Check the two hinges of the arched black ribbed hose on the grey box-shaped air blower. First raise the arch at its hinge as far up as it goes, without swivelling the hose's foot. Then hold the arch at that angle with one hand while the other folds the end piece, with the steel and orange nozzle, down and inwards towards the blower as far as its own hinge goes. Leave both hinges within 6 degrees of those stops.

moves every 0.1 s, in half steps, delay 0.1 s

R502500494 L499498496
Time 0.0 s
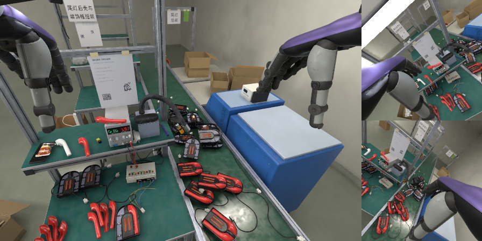C535 R576562367499600500470500595168t526481716i537682718m507683719r478684713l451681680e640530229 L415560357500600500531500405168t526518716i537318718m507317719r478316713l451319680e316489271

R502500494 L501500496
R501508496e498520552 L501508496e499532515
R501518496e498528552 L501518496e499544515
R501528496e498538552 L501528496e499554515
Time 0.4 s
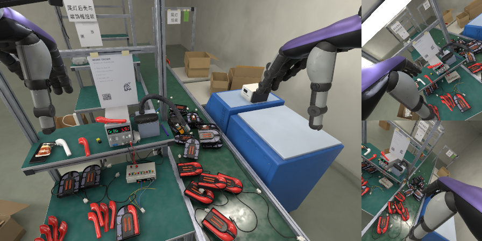C535 R576564367500600500470500595168t526481716i537682718m507683719r478684713l451681680e640530228 L415562357500600500531500405168t526518716i537318718m507317719r478316713l451319680e315490271

R503536497e498546550 L503534499e499562515
R501544496e499552548 L501544496e499568516
R501550496e498550544 L501552496e497570516
R501550496e498550544 L501552496e497570516
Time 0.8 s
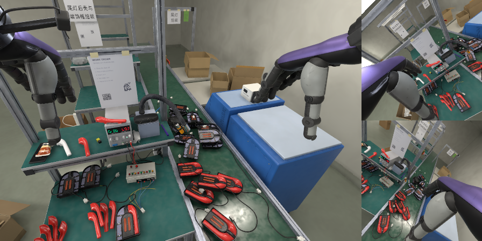C535 R576571367500600499470501595168t526481716i537682718m507683719r478684713l451681680e639536228 L415569357500600500531500405168t526518716i537318718m507317719r478316713l451319680e315499271

R501546496e499554548 L501546496e499568515
R501544496e498554550 L501544496e499566515
R501540496e500554551 L501538496e500562513
R501540496e498552550 L501540496e500562513
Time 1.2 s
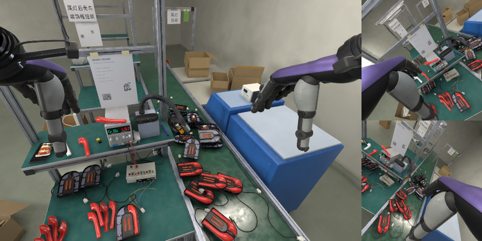C535 R576583367500600499470500595168t526481716i537682718m507683719r478684713l451681680e639545227 L415581357500600500531500405168t526518716i537318718m507317719r478316713l451319680e315510272

R501540496e498552550 L501540496e500564513
R501542496e499554548 L501544496e499566515
R501540496e501554549 L501542496e500562513
R501540496e499552548 L501540496e498562512
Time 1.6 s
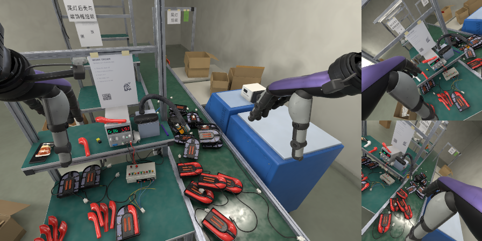C535 R576592367500600500470500595168t526481716i537682718m507683719r478684713l451681680e639554227 L415591357500600500531500405168t526518716i537318718m507317719r478316713l451319680e315520273

R502542494e499552548 L501542496e498564512
R501544496e499554548 L501544496e499566515
R501540496e500554551 L501540496e500562513
R501538496e498552550 L501538496e498560512
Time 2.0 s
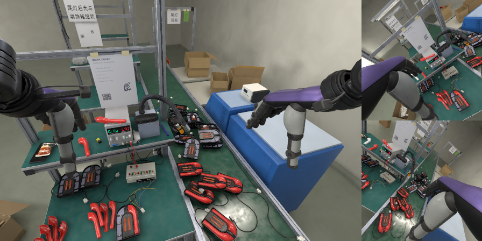C535 R576602367500600500470500595168t526481716i537682718m507683719r478684713l451681680e639563227 L415600357500600500531500405168t526518716i537318718m507317719r478316713l451319680e315529273

R501538496e499550548 L501538496e498560512
R501542496e500550546 L501542496e499562515
R501540496e500548546 L501540498e498560512
R501538496e500548546 L501538498e498560512
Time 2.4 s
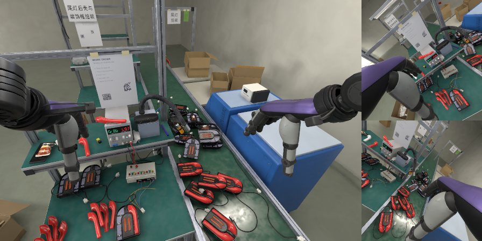C535 R576611367500600500470500595168t526481716i537682718m507683719r478684713l451681680e639571227 L415609357500600500531500405168t526518716i537318718m507317719r478316713l451319680e314539274

R501538496e500548546 L501538496e498560512
R501536496e500548546 L501538496e498560512
R502536494e500550546 L501536496e498560512
R503532497e499550548 L501532496e500560513
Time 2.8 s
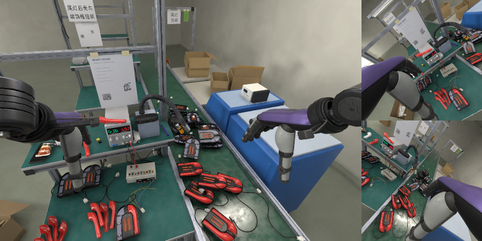C535 R576618367500600500470500595168t526481716i537682718m507683719r478684713l451681680e638579227 L415616357500600500531500405168t526518716i537318718m507317719r478316713l451319680e314548274

R501526496e499544548 L501524496e501554511
R501514496e499532548 L501514496e501540511
Le501524511
hold
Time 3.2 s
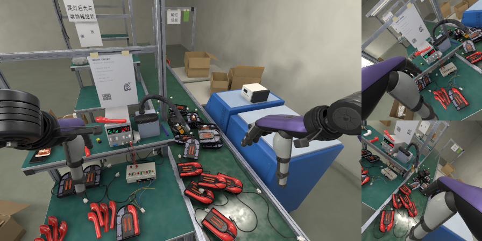C535 R576624367500600500470500595168t526481716i537682718m507683719r478684713l451681680e638587227 L415622357500600500531500405168t526518716i537318718m507317719r478316713l451319680e314555274

hold
hold
hold
R495502509501502504500t500504501i500496501m500496500r500496500l500497502 L511496504503502497500t500496501i500504501m500504500r500504500l500503502
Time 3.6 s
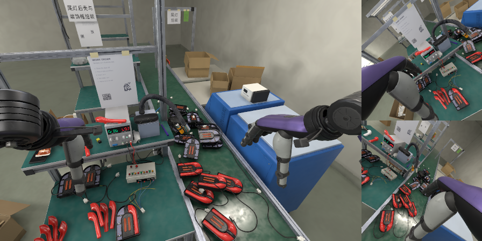C535 R576624367500600500470500595168t526481716i537682718m507683719r478684713l451681680e638586227 L415622357500600500531500405168t526518716i537318718m507317719r478316713l451319680e314555274

R486504523501504509500t500511501i500488501m500488500r500488500l500491505 L521492513508502494500t500489501i500512501m500512500r500512500l500509505
R477508545501506515500t500511501i500486501m500488500r500488500 L527486538513504492500t500489501i500514501m500512500r500512500
R468512565501508521500t500513500i500489500m500488500r500488500l501493504 L528484562516506489500t500487500i500511500m500512500r500512500l501507504
R461510582502512526500t500512500i500489500m500488500r500488500l501491504 L526480580520508483500t500488500i500510500m500512500r500512500l501509504
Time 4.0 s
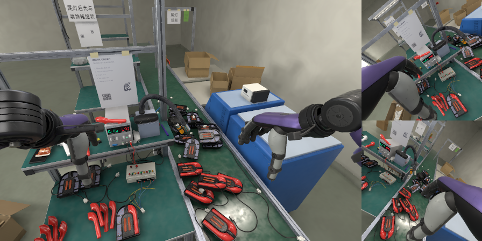C535 R572625374491600500473498596151t527493718i537668720m507671719r478672713l451672685e638588232 L420620363504600507529505404151t527507718i537332720m507329719r478328713l451328685e315556275

R454508588503514528500t500513500i500489500m500488500r500488500l501490504 L526478588525508481500t500487500i500511500m500512500r500512500l501510504
R452506589505514529500t500513500i500489500m500488500r500488500l500489504 L523474592528508480500t500497500i500500499m500501500r500506500l500505502
R452506589507514530500t500513500i500490500m500488500r500488500l500488503 L523474592528508478500t500489501i500504500m500502500r500505500l500504501
R454506590507516530500t500512500i500489500m500488500r500488500l499488501 L522476593528508478500t500498500i500501500
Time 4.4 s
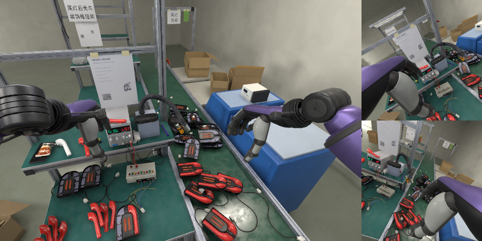C535 R561626394471596501483494598120t526509718i537655720m507656719r478656713l453655691e638597250 L426615384516597520523516404131t527496718i537339719m507338719r478340713l453341690e314561278

R452506589507516532500t500511500i500489500m500488500r500488500 L521480595530506478500t500490501i500507501m500505500
R449506591508516532500t500510500i500489500m500488500r500488500 L521482597531506476500t500502500i500502500m500503500
R450506589509516530500t500510500i500489500m500488500r500488500l500494499 L521482595531508476500t500497500i500502500m500501500
R450508589507516530500t500501500i500497500m499500500r500495500l500496499 L521482595531508476500t500491500i500504500m500502500l498493498
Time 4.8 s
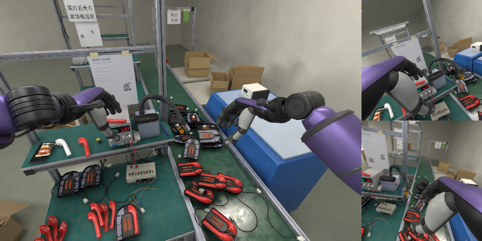C535 R549627414451587506495491599091t526523718i537641720m507640719r478641713l452645692e635609266 L432611406531589534520529406119t527489718i537345720m507342719r478343713l454347692e313570282

R448508588507516530500t500505500i500497500m500499500r500495500l500493500 L521484595531506476500t500500499i500500499m500501500
R446510588509518530500t500501500i500496500m500496500l500499500 L521486595531504476500t500506500i500499500m500502500
R445512585508518532500t500504500m500495500l500497500 L523488596531506476500
R441512584507518532500t499500500i500499500m500499500l500499500e449570580 L525490597531506475500t500504500
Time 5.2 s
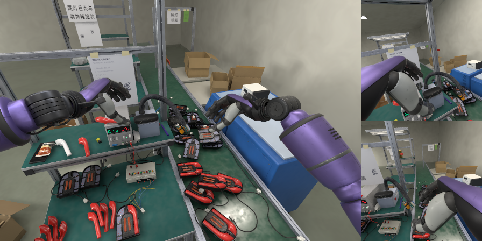C535 R537629434434574513507490599082t527527718i537635720m507636719r478634713l452639691e629622281 L438607428545577546518542411120t526490718i537345719m507344719r478343713l452340690e315581286

R440512581507518532500t500510499i500495499m500499499 L525494597531504475500
R440516575507518530500t500503500i500499500m500498500 L527500591531502476500
R442520563506516525500t500504500i500497500 L529504579528502480500
R449518546505514523500t500497500i500502500 L528506562525500481500
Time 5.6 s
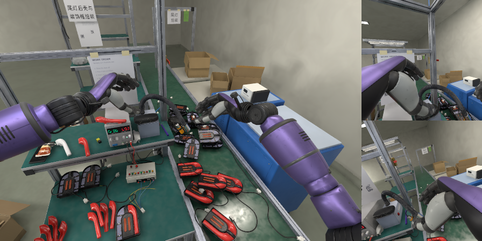C535 R525631450423561519517491598073t526534717i536631719m507634719r478634713l452638691e621633293 L444605447556564553519552417121t527492718i537344720m507344719r478343713l452340690e324594292

R458514531505512518500t500498500 L523510545522498484500
R470512515505510512500 L519510527517496487500
R479506506504508508500 L515506513512496489500
R492502499 L510500503
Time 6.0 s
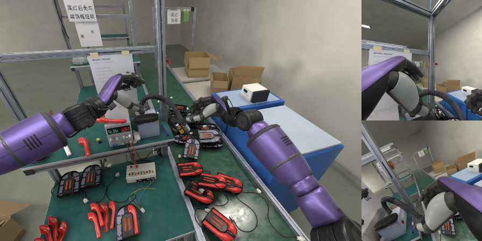C535 R514635460417549526525492596076t526531717i537633719m507633719r478634713l452638691e616640298 L450607459564552557521560423121t526492718i537344720m507344719r478343713l452340690e334606295

hold
L501496496
hold
hold
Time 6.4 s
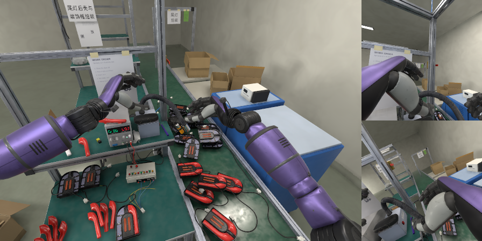C535 R514635460417548527527492596076t526531717i537633719m507633719r478634713l452638691e616641298 L451607460564549560523561424121t526492718i537344720m507344719r478343713l452340690e336612296

hold
R502496494 L502498492
R504494495 L501496490
L501498492
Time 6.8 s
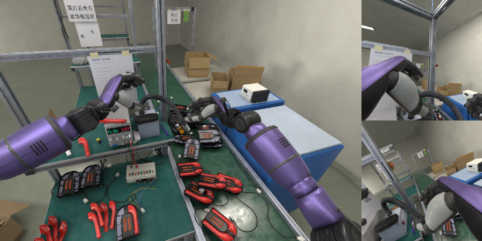C535 R514635460417548527527492596076t526531717i537633719m507633719r478634713l452638691e616641298 L451607460564548560524561425121t526492718i537344720m507344719r478343713l452340690e336612296

hold
hold
hold
R483510501t500508500i500492500m500492500r500492500l500492500
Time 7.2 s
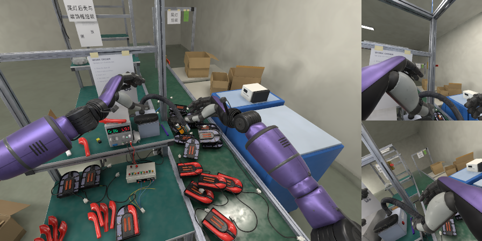C535 R514635460417548527527492596076t526531717i537633719m507633719r478634713l452638691e616641298 L451607460564549560524561425121t526492718i537344720m507344719r478343713l452340690e336613296

R466524508t500511500i500488500m500488500r500488500l500489500
R449536513t500511500i500488500m500488500r500488500l500489500
R446534516501500503500t500509500i500488500m500488500r500488500l500489500
R458524512t500509500i500488500m500488500r500488500l500488500e454530544
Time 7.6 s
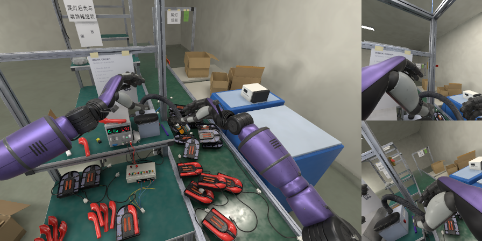C535 R508639462417549527526492596055t526541717i537622719m507622719r478623713l452627691e613644302 L451606459564548560524561425121t526492718i537344720m507344719r478343713l452340690e335613296

R473512504t500509500i500488500m500488500r500488500l500488500e464522534
R490502499t500509500i500488500m500488500r500488500l500487500
Rt500510500i500501500m500500499r500490500l500489500
Rt500510500m500503499r500495500l500494500
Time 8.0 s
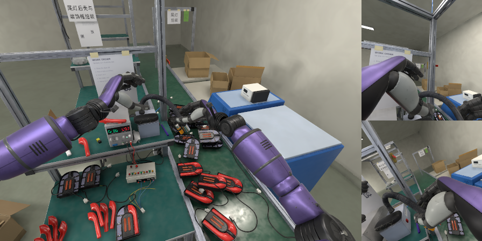C535 R501643464416548527526492596028t526553718i537607720m507606720r478606713l451610691e609647305 L451607460564548560524561425121t526492718i537344720m507344719r478343713l452340690e336613296

R501500496t500502499i500495499m500497499l500495500
Rt501510496i500487498m500492499r500497499
R501500498t502519493i500483496m500490498r500495498
Rt502524493i499486496
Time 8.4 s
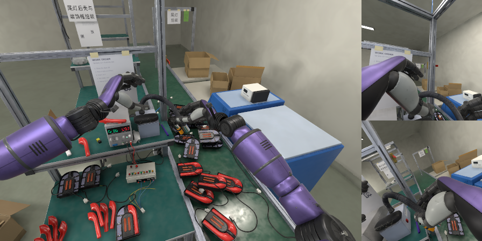C535 R501643464417548527527491596025t527554717i537605720m507605719r478604713l451603691e610647305 L451607460564548560524561425121t526492718i537344720m507344719r478343713l452340690e336613296

Rt502525493i499486496m501493499l500499500
Rm501493498
hold
R501496496
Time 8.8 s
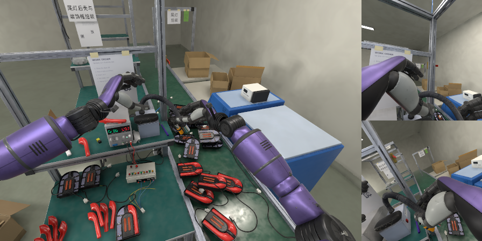C535 R501643464417548528527491596023t527555717i537605720m507604719r478603713l451602691e610647305 L451607460564548560524561425121t526492718i537344720m507344719r478343713l452340690e336613296

R504486495497500495500
R506470496495500488500
R508450494494500481500
R511432493493500477500
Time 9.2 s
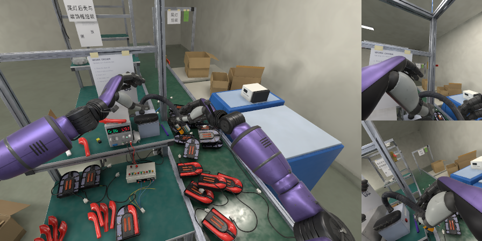C535 R501641464419553526526492596023t526555717i537604720m507604719r478602712l451602691e609646306 L451607460564549560524561425121t526492718i537344720m507344719r478343713l452340690e336613296

R508424494494500475500
R504428495494500475500
R499434497494500475500
R496434499494498475500
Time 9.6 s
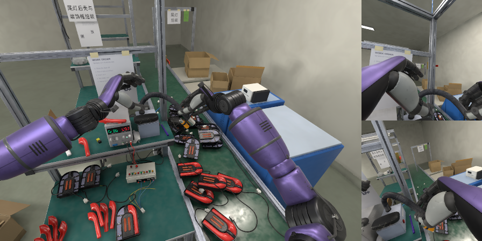C535 R503629463431569523526494596023t526555717i537604720m507604719r478602712l451602691e603638314 L451607460564548560524561425121t526492718i537344720m507344719r478343713l452340690e335613296

R492432498494498475500
R490434497495500477500
R488440498497500478500
R488448498498498480500m500493497r501499500
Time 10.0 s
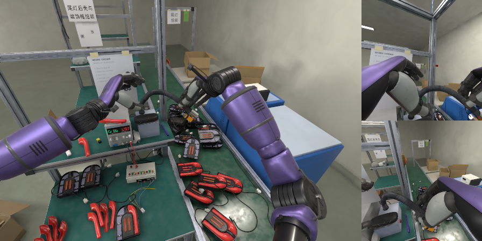C535 R503619464443580518525495597023t526555717i537605720m507604719r478602712l451602691e593628325 L451607460564548560524561425121t526492718i537344720m507344719r478343713l452340690e336613296

R490460499498498487500
R492472498498500493500
R497484497
hold
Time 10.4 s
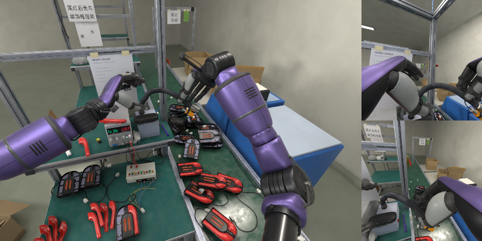C535 R501612464452587515524496597023t526555717i537605720m507604719r479602713l451602691e584620331 L451607460564548560524561425121t526492718i537344720m507344719r478343713l452340690e336613296

R502492494502500501500
hold
L501502496
L511512506
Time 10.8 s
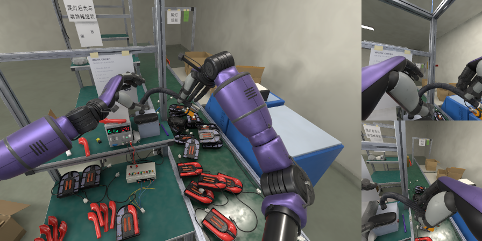C535 R501612464453587516524495597023t526555717i537605720m507604719r479602713l451602691e584620331 L451607460564549560524561425121t526492718i537344720m507344719r478343713l452340690e336613296

R501492496 L524524516500502500500
Re479496514 L536534524500502500500
L537536527500500500500
L533530521
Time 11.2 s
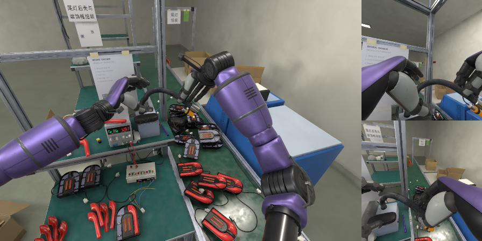C535 R502612464453587516524495597023t526555717i537605720m507604719r479602713l451602691e584620331 L456613465566550557521560423121t526492718i537344720m507344719r478343713l452340690e344613296

L525520512502496501500
L518514504502496501500
L509506497
L502502492
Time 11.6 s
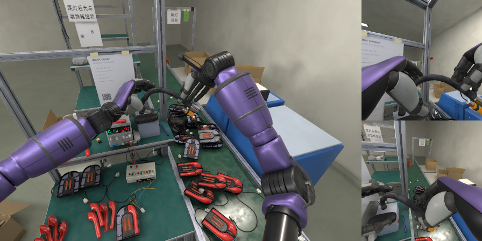C535 R501612464453587516524495597023t526555717i537605720m507604719r479602713l451602691e584620331 L462618469566550556520561423121t526492718i537344720m507344719r478343713l452340690e357613296

Rt503525492i499486495m501492496r500499500
hold
hold
hold
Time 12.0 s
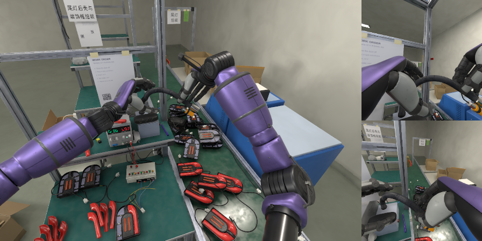C535 R501612464453587516524495597023t526555717i536605720m507604719r478603713l451602691e584620331 L462617470565549558521561424121t526492718i537344720m507344719r478343713l452340690e359613296

hold
hold
hold
L501508484
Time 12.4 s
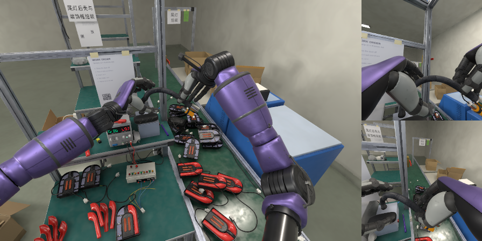C535 R501612464453587516524495597023t526555717i536605720m507604719r478603713l451602691e584620331 L462617470565549558521561424121t526492718i537344720m507344719r478343713l452340690e360614296

hold
hold
Lt503478501i500512501m500510500r499511500
Lt502478502
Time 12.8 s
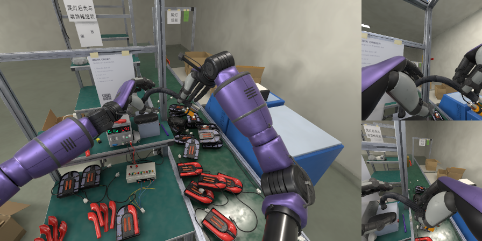C535 R501612464453587516524495597023t526555717i536605720m507604719r478603713l451602691e584620331 L462617470565549558522561424121t526492718i537344720m507344719r478343713l452340690e360614296

Lt501478501i500512500m500510500r500511500
L501508484t501477499i500508500m500509500r501510500
Rt504524492 Lt502476498i500506499m500509500r501508500
Lt503477497i500507499m500509499
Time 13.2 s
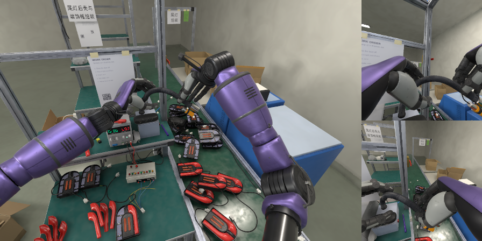C535 R501612464453587516524495597023t526555717i536605720m507604719r478603713l451602691e584620331 L462617471565549558522561424082t529465719i537358720m507355719r478357713l452340690e360614296

Lt504477496i500506499m500510499r500506500
L502510480498500499500t504477495i500508499m499511498r500508500
Lt504478494i500509499m499511498r500510499
Lt503478493i500510499m499511498r500510499
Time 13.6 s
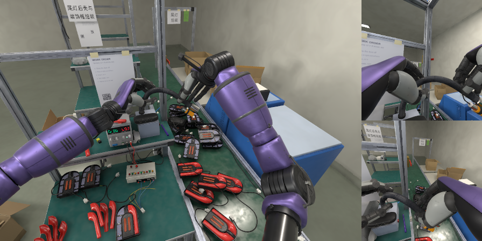C535 R501612464453587516524495597023t526554717i536604720m507603719r478602713l451602691e584620331 L461616471565549558521561424044t534430714i537361720m507359720r478361713l452340690e360613296

L503512478498500499500t503479492i500511499m500511498r500509498
Lt503479491
Lt503480490i499510499r501507499
R501494496501500503500 L505512478t501480491
